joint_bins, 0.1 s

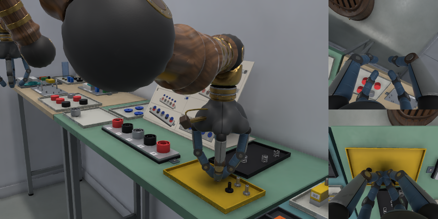R joints 82 46 -109 106 44 -88 -13, 529 -354 33, 0 0 -100, 71 70 0, 1, tips 0 -10 179, 10 1 178, -1 11 179, -10 0 179. L joints -5 29 88 114 -31 -112 -111, 286 658 124, 0 0 -100, -96 26 0, 47, tips 0 33 179, 33 0 179, 0 -34 179, -34 0 179. Torso joints 550. Base. Camera 11 -828 371, 58 77 -26, 80 -60 1

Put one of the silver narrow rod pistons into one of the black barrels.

127 129 130 133 129 124 131 0 128 128 128 128 128 128 128 128 128 128 129 129 128 128 128 128 128 128 128 62 128 128 128 128 128 128 128 128 128 128 128 128 128 128 128 128
